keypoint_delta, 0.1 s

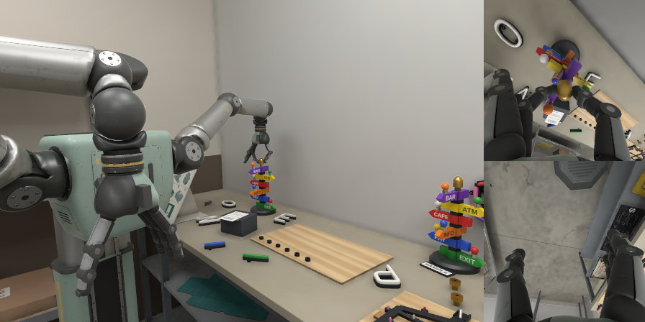R -182 219 471, 0 100 0, 63 0 78, 126, tips 0 -75 145, 23 74 147, 0 74 147, -23 74 147. L 91 214 1600, -1 100 -2, 94 0 -34, 19, tips 0 19 144, 23 -88 140, 0 -17 146, -23 -79 145. Base. Camera 485, -1 13 99, 100 4 0

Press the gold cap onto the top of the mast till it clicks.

R500500500500501500500500500 L500499500504500499496500502t500501500i500499499m500500500r500500500 B500500500
